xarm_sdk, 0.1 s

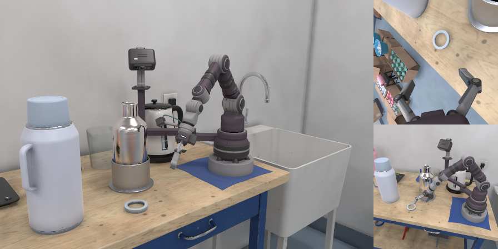R 324 -182 118, 46 -29 -84, -89 -13 -44, 92. Camera 1220 -70 458, -97 -8 -23, -8 100 1
arm.set_servo_cartesian([324.3, -182.2, 118.0, -152.6, -18.4, -90.7])
arm.set_gripper_position(850)

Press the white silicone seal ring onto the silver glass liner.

arm.set_servo_cartesian([324.9, -235.2, 89.0, -161.1, -30.4, -69.6])
